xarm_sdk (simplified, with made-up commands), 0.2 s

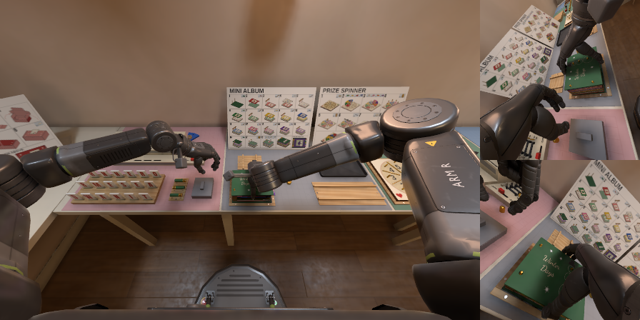R 443 -46 63, 2 3 -100, 100 2 2, 96, tips 15 -17 120, 21 113 120, 4 114 120, -12 113 118, -29 107 100. L 468 123 115, -1 0 -100, -50 86 1, 27, tips 15 -25 125, 24 -68 125, 6 -68 126, -10 -40 66, -21 -39 59. Base. Head 0 47. Camera 85 1 602, 66 0 -75, 0 -100 0
right.set_servo_cartesian([443.0, -46.3, 62.7, 178.8, -1.4, 91.2])
right.set_gripper_position(850)
right.move_thumb(15.3, -17.1, 119.9)
right.move_index(21.3, 113.4, 119.9)
right.move_middle(4.1, 113.9, 120.4)
right.move_ring(-12.1, 113.0, 118.3)
right.move_little(-28.6, 107.2, 100.3)
left.set_servo_cartesian([468.3, 123.2, 114.8, 179.7, -0.4, -149.7])
left.set_gripper_position(242)
left.move_thumb(14.7, -25.4, 124.6)
left.move_index(23.7, -67.8, 125.1)
left.move_middle(6.0, -67.8, 125.5)
left.move_ring(-9.7, -40.5, 66.1)
left.move_little(-21.1, -39.2, 59.4)
base.move(0.0, 0.0, 0.0)
head.move(0.1, 47.0)

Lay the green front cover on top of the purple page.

right.set_servo_cartesian([442.9, -46.6, 62.6, 178.8, -1.5, 91.2])
right.move_thumb(14.3, -14.1, 120.9)
right.move_index(21.3, 111.4, 120.9)
right.move_middle(4.1, 112.9, 120.4)
right.move_ring(-12.1, 111.0, 119.3)
left.set_servo_cartesian([468.2, 123.0, 115.2, 179.7, -0.4, -149.7])
left.set_gripper_position(244)
left.move_thumb(14.8, -25.1, 124.6)
left.move_index(23.7, -67.7, 125.2)
left.move_ring(-9.8, -40.5, 66.1)
left.move_little(-20.9, -39.2, 59.5)
base.move(0.0, 0.2, 0.0)
